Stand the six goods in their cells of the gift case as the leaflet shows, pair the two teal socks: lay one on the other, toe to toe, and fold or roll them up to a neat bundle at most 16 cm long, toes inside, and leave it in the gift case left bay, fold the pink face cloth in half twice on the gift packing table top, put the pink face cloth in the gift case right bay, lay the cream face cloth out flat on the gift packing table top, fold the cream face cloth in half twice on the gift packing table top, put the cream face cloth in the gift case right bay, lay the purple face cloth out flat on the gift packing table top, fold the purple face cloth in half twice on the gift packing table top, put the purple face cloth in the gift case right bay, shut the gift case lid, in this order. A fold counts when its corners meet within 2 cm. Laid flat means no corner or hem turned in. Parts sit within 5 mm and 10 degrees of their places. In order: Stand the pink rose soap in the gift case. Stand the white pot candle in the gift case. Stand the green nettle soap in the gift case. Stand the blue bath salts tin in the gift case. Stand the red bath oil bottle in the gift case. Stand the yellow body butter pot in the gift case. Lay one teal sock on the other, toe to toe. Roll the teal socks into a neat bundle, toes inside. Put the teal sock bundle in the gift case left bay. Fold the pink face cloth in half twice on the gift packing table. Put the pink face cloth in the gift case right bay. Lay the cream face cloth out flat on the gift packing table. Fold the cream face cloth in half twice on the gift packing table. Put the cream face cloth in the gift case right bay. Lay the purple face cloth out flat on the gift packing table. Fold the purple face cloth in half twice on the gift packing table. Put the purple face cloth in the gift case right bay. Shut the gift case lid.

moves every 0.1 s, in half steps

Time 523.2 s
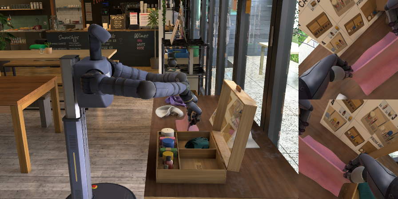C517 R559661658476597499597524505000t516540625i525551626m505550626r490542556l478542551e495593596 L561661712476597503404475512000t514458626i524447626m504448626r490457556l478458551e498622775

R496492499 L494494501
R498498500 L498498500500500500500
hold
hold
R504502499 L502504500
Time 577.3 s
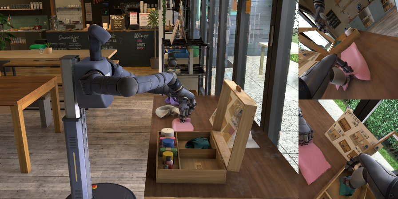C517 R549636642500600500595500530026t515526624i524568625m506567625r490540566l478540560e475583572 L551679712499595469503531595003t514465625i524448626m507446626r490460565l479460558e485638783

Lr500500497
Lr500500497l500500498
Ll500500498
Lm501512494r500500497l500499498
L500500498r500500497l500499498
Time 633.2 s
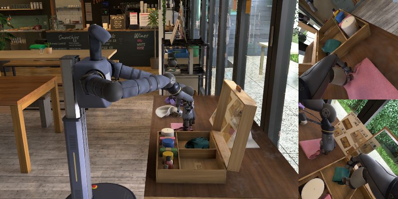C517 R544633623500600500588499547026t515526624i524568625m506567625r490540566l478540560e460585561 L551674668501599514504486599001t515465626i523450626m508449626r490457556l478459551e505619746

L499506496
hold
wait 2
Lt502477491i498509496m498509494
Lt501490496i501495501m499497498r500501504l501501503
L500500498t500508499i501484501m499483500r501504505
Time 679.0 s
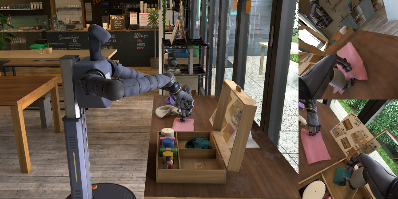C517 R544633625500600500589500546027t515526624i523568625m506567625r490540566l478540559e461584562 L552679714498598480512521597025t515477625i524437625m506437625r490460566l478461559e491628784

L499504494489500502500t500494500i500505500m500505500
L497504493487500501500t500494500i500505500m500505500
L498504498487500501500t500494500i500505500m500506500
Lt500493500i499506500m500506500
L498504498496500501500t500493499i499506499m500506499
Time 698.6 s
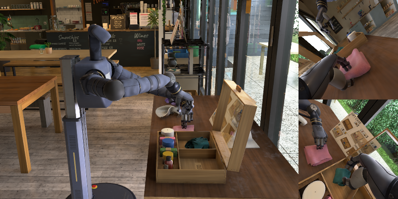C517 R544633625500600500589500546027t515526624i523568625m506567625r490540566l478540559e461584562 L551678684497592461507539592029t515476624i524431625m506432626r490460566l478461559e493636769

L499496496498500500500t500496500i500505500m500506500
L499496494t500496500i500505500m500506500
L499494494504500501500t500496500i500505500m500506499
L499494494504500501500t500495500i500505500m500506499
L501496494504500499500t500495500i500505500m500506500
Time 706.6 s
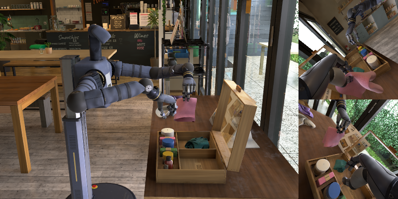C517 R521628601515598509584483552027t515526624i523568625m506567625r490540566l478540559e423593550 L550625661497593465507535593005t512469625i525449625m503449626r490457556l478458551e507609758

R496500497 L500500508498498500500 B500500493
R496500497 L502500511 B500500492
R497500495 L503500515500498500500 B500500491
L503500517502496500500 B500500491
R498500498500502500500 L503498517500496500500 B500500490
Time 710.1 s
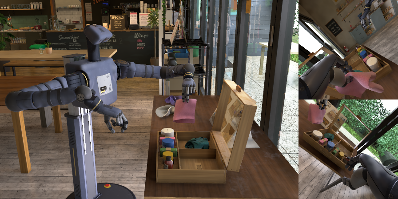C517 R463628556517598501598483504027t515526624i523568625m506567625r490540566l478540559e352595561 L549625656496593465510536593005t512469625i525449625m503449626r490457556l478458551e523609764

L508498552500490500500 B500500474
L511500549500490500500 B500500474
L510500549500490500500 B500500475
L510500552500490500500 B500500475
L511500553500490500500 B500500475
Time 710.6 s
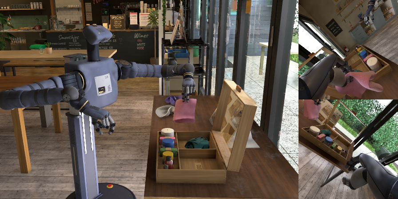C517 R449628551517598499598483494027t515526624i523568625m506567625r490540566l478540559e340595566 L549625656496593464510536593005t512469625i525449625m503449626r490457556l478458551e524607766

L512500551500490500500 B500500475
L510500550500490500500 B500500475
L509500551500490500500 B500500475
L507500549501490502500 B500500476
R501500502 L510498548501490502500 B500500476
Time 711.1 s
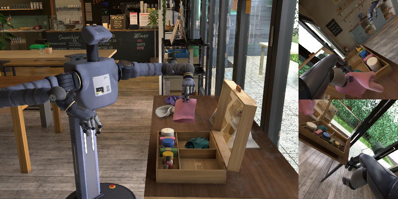C517 R437628548517598498597483486027t515526624i523568625m506567625r490540566l478540559e329595573 L549625656496593464510536593005t512469625i525449625m503449626r490457556l478458551e524602767

R503500501 L509500549500490500500 B500500476
L510500549500492500500 B500500477
L511500549500492500500 B500500478
R501498502 L509500548500490500500 B500500477
L509500546500490500500 B500500477
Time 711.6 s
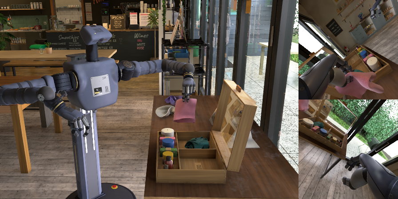C517 R424628546517598496596483477027t515526624i523568625m506567625r490540566l478540559e319594580 L549625657496593464510536593005t512469625i525449625m503449626r490457556l478458551e523595768

R502500499 L509500544500492500500 B500500478
R502500499500498500500 L508500545502492499500 B500500479
R503500501 L508500545500492500500 B500500480
R503500501 L508498543501492502500 B500500480
R503500500 L507500541501492502500 B500500481
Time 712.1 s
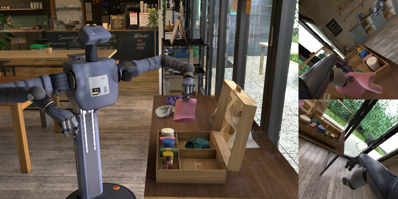C517 R413628545517598495594483470027t515526624i523568625m506567625r490540566l478540559e311594587 L549625657496593465510536593005t512469625i525449625m503449626r490457556l478458551e521587768

R503500500 L509500538500492500500 B500500481
R503500500 L509500538500492500500 B500500482
R503500500 L507498538500492500500 B500500482
R503500500 L507500538500492500500 B500500483
R503500500 L507500536500492500500 B500500484
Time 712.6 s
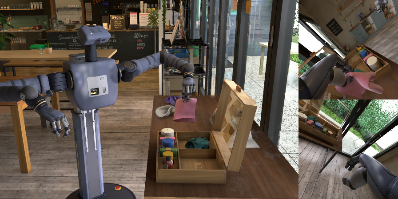C517 R404628545516598494591483463027t515526624i523568625m506567625r490540566l478540559e304594593 L550625658497593464509536593005t512469625i525449625m503449626r490457556l478458551e519582767

R503500500500498500500 L506500535500494500500 B500500485
R503500500 L506500534500494500500 B500500485
R503500500 L507500532500494500500 B500500486
R503500500 L506500530500494500500 B500500487
R504500499 L505500528500494500500 B500500488
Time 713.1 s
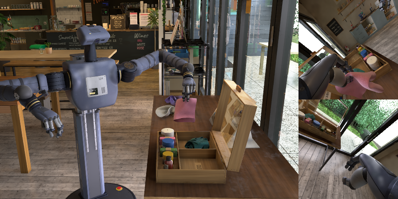C517 R397628545516598493590483459027t515526624i523568625m506567625r490540566l478540559e300594598 L550625659497593464508536593005t512469625i525449625m503449626r490457556l478458551e517579766

R504500499 L505500526501494501500 B500500489
R503500500500498500500 L505500523501496501500 B500500489
R503500500 L505498523500496500500 B500500490
R503500500 L503498523500496500500 B500500491
R506500500 L503500523500496500500 B500500492
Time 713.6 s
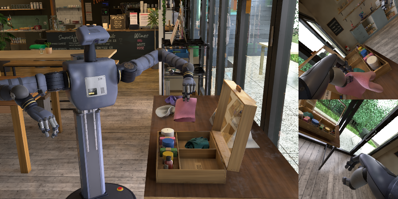C517 R392628545516598493588483457027t515526624i523568625m506567625r490540566l478540559e297594602 L550625660497593464507536593005t512469625i525449625m503449626r490457556l478458551e515577765

L503500520500496500500 B500500493
R506500500 L505500515 B500500494
R506500500499498501500 L503500514500498500500 B500500495
L502500513500496500500 B500500496
R503498500 L502500510 B500500497
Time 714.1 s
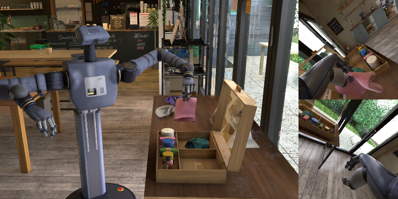C517 R390628545515599492588483456027t515526624i523568625m506567625r490540566l478540559e296593603 L550625661497593464507536593005t512469625i525449625m503449626r490457556l478458551e513577766

R503498500 L500500508 B500500497
R503500500 L502500507
R504500498 L503500506500498500500
R506500500500498500500 L502498504
L499498504
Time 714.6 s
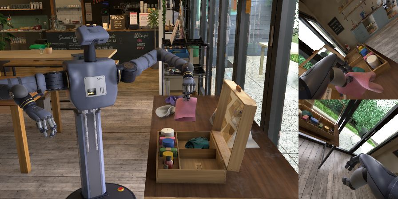C517 R390628545515599492588483455027t515526624i523568625m506567625r490540566l478540559e296593603 L550625662498593464506536593005t512469625i525449625m503449626r490457556l478458551e512577766

L500500503
R500500500
L500500500
hold
hold
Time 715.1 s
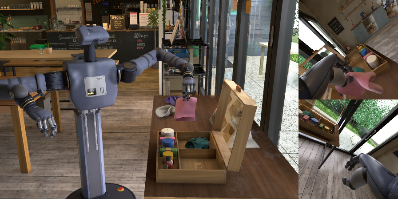C517 R391628545515599492588483456027t515526624i523568625m506567625r490540566l478540559e296593602 L550625662498593464506536593005t512469625i525449625m503449626r490457556l478458551e512577766

hold
hold
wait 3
L500500489
L502500474e519512488
L502498456e532520480
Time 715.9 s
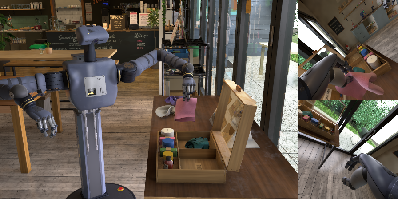C517 R390628545515599492588483456027t515526624i523568625m506567625r490540566l478540559e296593602 L550625660498593464506536593005t512469625i525449625m503449626r490457556l478458551e514578765

L505498442
L506498426
L507498416
L505498412
L505498412
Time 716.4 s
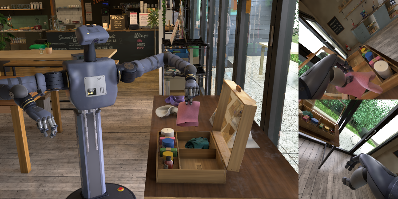C517 R391628545515599492588483456027t515526624i523568625m506567625r490540566l478540559e296593602 L552625640497593465506536593005t512469625i525449625m503449626r490457556l478458551e528582752

L506498413
L506498413
L506498413
L506498413499498499500
L505498412
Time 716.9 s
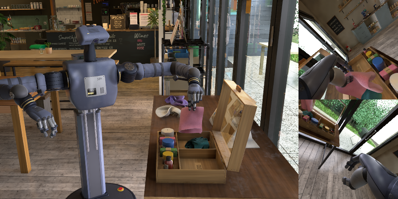C517 R391628545515599492588483456027t515526624i523568625m506567625r490540566l478540559e296593602 L554625616497593464506536593005t512469625i525449625m503449626r490457556l478458551e540597732

L505498412
L506502413
L506504413501498499500
L506506413
L506504413499498499500
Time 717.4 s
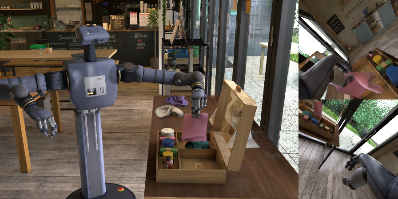C517 R391628545515599492588483456027t515526624i523568625m506567625r490540566l478540559e296593602 L555626592498594465505535594005t512469625i525449625m503449626r490457556l478458551e545609707

L506504413
L506504413
L506506413
L506506413
L508504415499498499500
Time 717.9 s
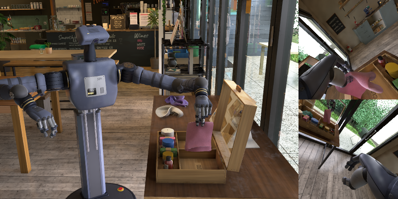C517 R391628545515599492588483456027t515526624i523568625m506567625r490540566l478540559e296593602 L557627570498593465505536593005t512469625i525449625m503449626r490457556l478458551e542612681

L508504418
L507504428
L506504440
L504502460
L503500476
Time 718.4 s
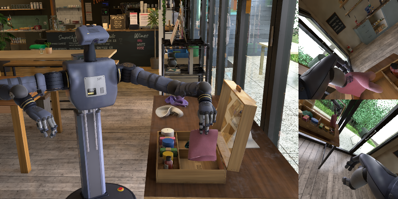C517 R391628545515599492588483456027t515526624i523568625m506567625r490540566l478540559e296593602 L558628551498593464504536593005t512469625i525449625m503449626r490457556l478458551e535609661

hold
L501498499500498500500
hold
hold
L500500500
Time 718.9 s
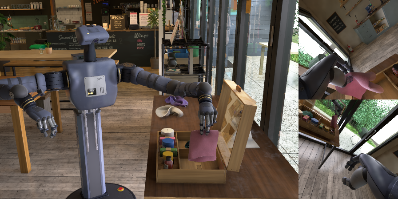C517 R391628545515599492588483456027t515526624i523568625m506567625r490540566l478540559e296593602 L559628549499593464503536593005t512469625i525449625m503449626r490457556l478458551e534609660

hold
hold
hold
hold
hold
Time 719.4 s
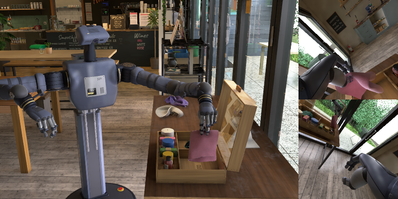C517 R391628545515599492588483456027t515526624i523568625m506567625r490540566l478540559e296593602 L559628549499593464503536593005t512469625i525449625m503449626r490457556l478458551e534609660

hold
hold
hold
hold
L500504500
L501510499
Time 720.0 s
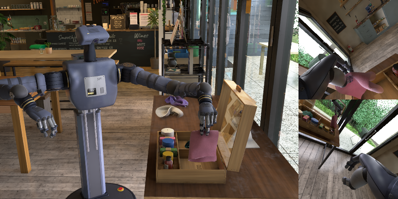C517 R391628545515599492588483456027t515526624i523568625m506567625r490540566l478540559e296593602 L559629548499593464503536593005t512469625i525449625m503449626r490457556l478458551e534609660

L501520499
L501526499
L500534497
L500538497
L501538496
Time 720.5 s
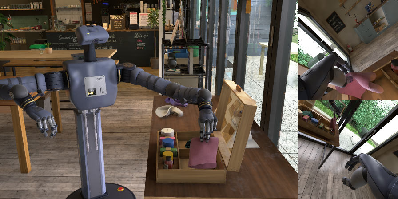C517 R391628545515599492588483456027t515526624i523568625m506567625r490540566l478540559e296593602 L559637548499593464503536593005t512469625i525449625m503449626r490457556l478458551e533613659

L502536491
L501530482
L500522473
L501522482
L501526499
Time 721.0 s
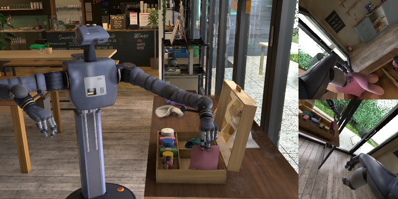C517 R390628545515599492588483456027t515526624i523568625m506567625r490540566l478540559e296593602 L559644543498593464503536593005t512469625i525449625m503449626r490457556l478458551e528614653

L501526520
L501518534
L503518538
L501520534e520516543
L500522533
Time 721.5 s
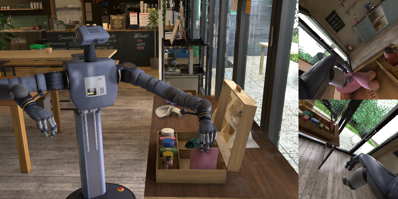C517 R391628545515599492588483456027t515526624i523568625m506567625r490540566l478540559e296593602 L560651552499593464503536593005t512469625i525449625m503449626r490457556l478458551e532620663

L500524533
L501520528
L501516523
L501512514
L500506508
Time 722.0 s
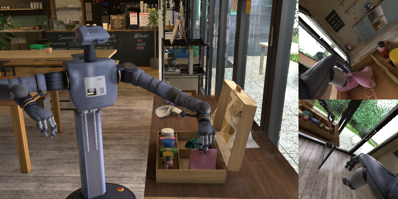C517 R391628545515599492588483456027t515526624i523568625m506567625r490540566l478540559e296593602 L560656558499593464503536593005t512469625i525449625m503449626r490457556l478458551e535623671

hold
hold
L500500500
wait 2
L499504504
L500508508
L502512513
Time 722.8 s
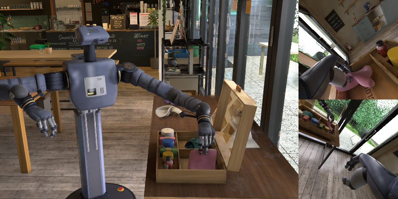C517 R391628545515599492588483456027t515526624i523568625m506567625r490540566l478540559e296593602 L560657559499593464503536593005t512469625i525449625m503449626r490457556l478458551e535624672

L501514517
L499520521
L500524524
L502526524
L502526524
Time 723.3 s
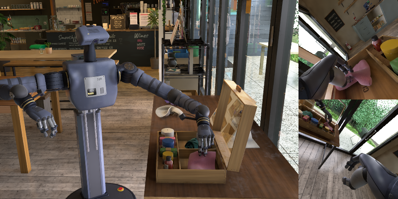C517 R391628545515599492588483456027t515526624i523568625m506567625r490540566l478540559e296593602 L560663564499593464503536593005t512469625i525449625m503449626r490457556l478458551e536627678

L501526523
L501526523
L501528523
L501526520
L501524517
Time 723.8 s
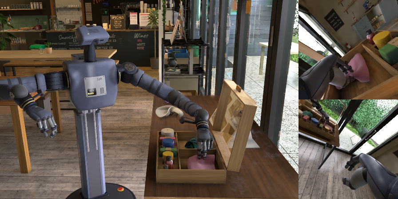C517 R391628545515599492588483456027t515526624i523568625m506567625r490540566l478540559e296593602 L560670570499593464503536593005t512469625i525449625m503449626r490457556l478458551e536631684

L501520514
L500514508
L500510506
hold
hold
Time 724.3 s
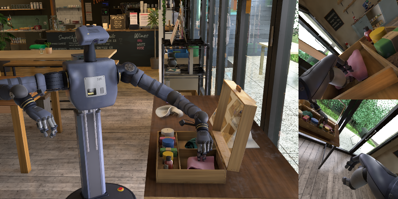C517 R391628545515599492588483456027t515526624i523568625m506567625r490540566l478540559e296593602 L560673572499593464503536593005t512469625i525449625m503449626r490457556l478458551e536632686

hold
hold
hold
L499500499506500500500t505476492i497508497m502511494r500500501l500500501
L498498496511500500500t504486496i498499499m503502497r500501502l501502502
L500496494517502499500t503497499i500489501m503491499r500501505l501502505
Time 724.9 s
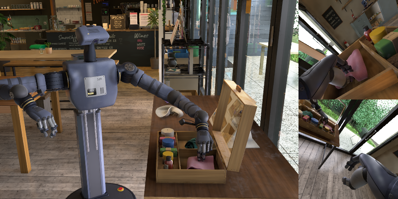C517 R391628545515599492588483456027t515526624i523568625m506567625r490540566l478540559e296593602 L560673572499595469503531595007t513469625i524447625m506447626r490458557l478459552e536631684

L500494494518500498500t502501499i501485501m501487499r500502505l501502507
L500492494518500498500t502503499i500489499m500488499r500501504
L500490494518500501500i499493499m500491499
L500486494517500499500i499499499m500498500r500500502l500500502
L500484497515500498500i500501500r500500502
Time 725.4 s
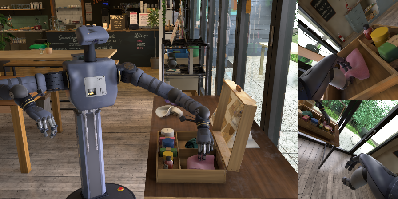C517 R391628545515599492588483456027t515526624i523568625m506567625r490540566l478540559e296593602 L560671571500599486504514599022t515471624i524434625m506434625r490459563l479461559e536625677

L500478497514500499500r500500502e503472479
L500472494513500501500t500495499m500500499r500501502
L500466494511500500500t501489498i499502499m500502499r500500499l501500498
L500462494510500498500t501485496i499504499m500504498r500500497
L501454493508500500500i499504499m500504499l501500497
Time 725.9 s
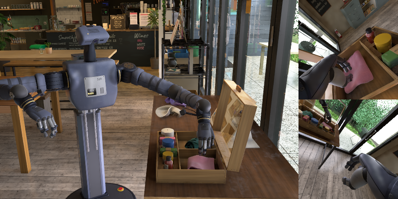C517 R391628545515599492588483456027t515526624i523568625m506567625r490540566l478540559e296593602 L560663571500600496504504600011t516462622i523437624m506436624r490459563l479461558e537618671

L498452490508500500500t499508502i500499501m500499501r500500502l500500502
L498452487506500500500m500498502r500501503l500500502
L498454487503500500500
L500462489m500499501r500500502
L500474492
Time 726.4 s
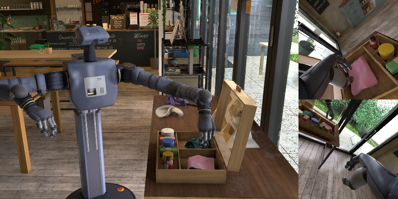C517 R391628545515599492588483456027t515526624i523568625m506567625r490540566l478540559e296593602 L560651568500600500504500600019t515470624i523436625m506436625r490460565l479461559e536612665

L501488496t500501500
hold
hold
hold
L500498500500496500500
L500496500501492501500
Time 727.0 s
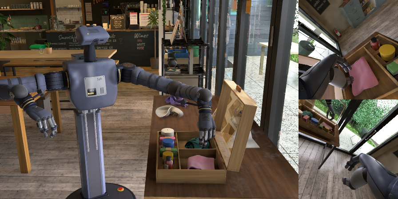C517 R391628545515599492588483456027t515526624i523568625m506567625r490540566l478540559e296593602 L560649567500600500503500600020t515470624i523436625m506436625r490460566l479461559e536611664

L503494503501486501500
L502492504503480500500
L503492506504476501500
L504490504503474503500
L503490503503472503500
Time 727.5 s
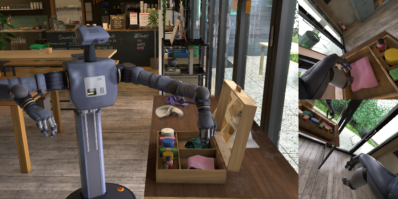C517 R391628545515599492588483456027t515526624i523568625m506567625r490540566l478540559e296593602 L561648568499600502486497599020t515470624i523436625m506436625r490460566l479461559e537610666

L503490503506470503500e503484500
L504490504506470503500
L504488504504472501500
L503488506504472501500
L504488504503472503500
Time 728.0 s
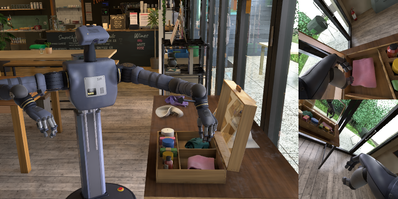C517 R391628545515599492588483456027t515526624i523568625m506567625r490540566l478540559e296593602 L562645569495600506458492590020t515470624i523436625m506436625r490460566l479461559e537607666

L504490504503472503500
L503490506506472503500
L503490503506472503500
L503488503504472501500
L504488504504472501500
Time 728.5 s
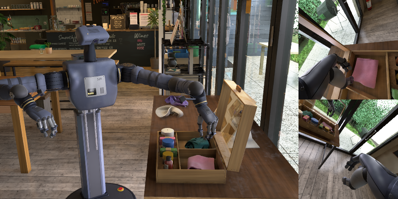C517 R391628545515599492588483456027t515526624i523568625m506567625r490540566l478540559e296593602 L563642570491599508435488575020t515470624i523436625m506436625r490460566l479461559e536605663

L506490505506472503500
L504490504506472503500
L502490504503472503500
L503492506503476503500
L504494504504480501500
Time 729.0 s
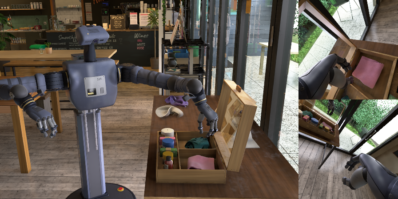C517 R391628545515599492588483456027t515526624i523568625m506567625r490540566l478540559e296593602 L564639571486599508419484556020t515470624i523436625m506436625r490460566l479461559e535602659

L503494503503486500500
L501496501501492501500
L500498500500496500500
hold
hold
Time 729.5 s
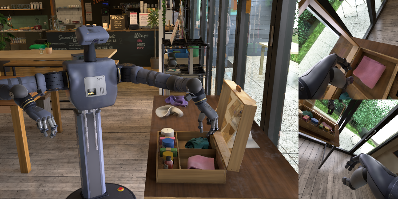C517 R391628545515599492588483456027t515526624i523568625m506567625r490540566l478540559e296593602 L564638572485599508415483549020t515470624i523436625m506436625r490460566l479461559e534601658

hold
R507500504500502500500t500496500i500503500m500504500 L496498504500504500500t500507500i500493500m500493500
R514502508501504501500 L489496509499510499500
R523502513501508501500i500503500 L481494515496516496500
R532502519501512501500 L474494517494522495500e522506542
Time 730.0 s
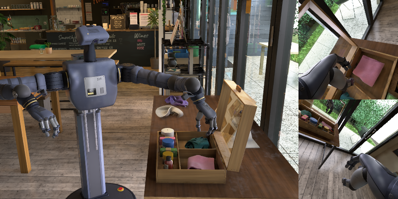C517 R393629547514599492587484453033t515522624i523571625m506571625r490540566l478540559e297593601 L562637573488599508418485555032t515477624i523430625m506429625r490460566l479461559e536603662

R541504524501514501500 L468492520494528495500e522506547
R545506525503514503500 L464490524494532495500e522506550
R546506526503516503500 L460488526493534493500e520508552
R546506526503516503500 L460490526493534493500e518508552
R548506528503516503500 L460490526493534493500e516502550
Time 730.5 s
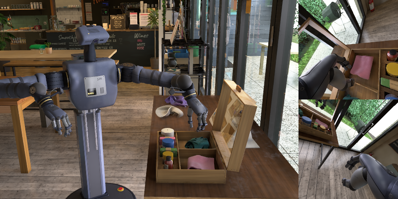C517 R405630553511599493579487441034t515522624i523571625m506571625r490540566l478540559e303590593 L552635579496600504437495578033t515477624i523429625m506429625r490460566l479461559e542604675

R548506528503516503500 L461490527494532495500e513500545
R549506526503516503500 L461492521494534497500
R548506525503516503500 L460498514496534499500
R546506526503516503500 L458502510499534499500
R546506526503516503500 L456502509500534500500
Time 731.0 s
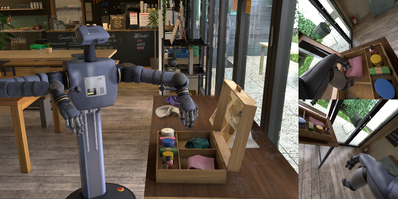C517 R418632561507600494570491429034t515522624i523571625m506571625r490540566l478540559e316587582 L541634584501600500465500594033t515477624i523429625m506429625r490460566l479461559e544605685

R546506526503516503500 L455502507501536501500
R549506526504516504500e571478462 L456504509501536501500
R549506526504516504500 L458504507499534501500
R546506526503516503500 L458504507499534501500
R546506526503516503500 L455502507501534501500
